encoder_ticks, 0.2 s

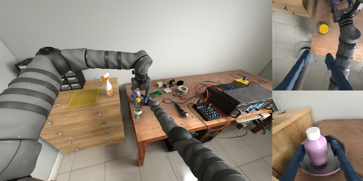R joints 50 -14 -17 23 -102 29 -96, 791 126 55, 67 68 -31, 72 -70 0, 76. L joints 108 25 -102 98 -105 100 -117, 511 64 277, 0 0 -100, 40 -92 0, 47. Camera 105 15 679, 77 14 -62, 18 -98 0
2618,1894,1856,2310,893,2375,954,76,3276,2327,883,3158,848,3191,714,47

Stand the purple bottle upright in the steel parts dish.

2598,1906,1831,2356,862,2374,1012,76,3276,2327,883,3158,848,3191,714,47
